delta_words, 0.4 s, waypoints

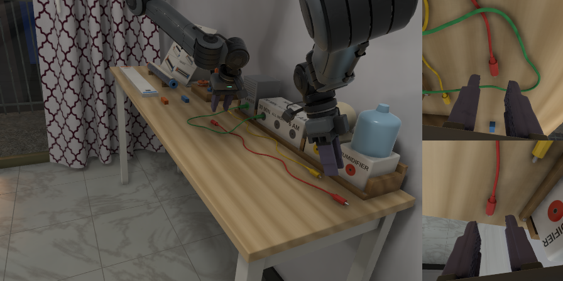R 300 333 606, 34 91 -25, 59 0 80, 32. L 51 335 977, -13 91 40, -95 0 -30, 32. Base. Camera 415, 3 43 90, 100 -7 0

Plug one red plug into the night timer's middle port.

R right 12 down 35 near 7 cw 15 L right 1 down 23 away 13 ccw 16
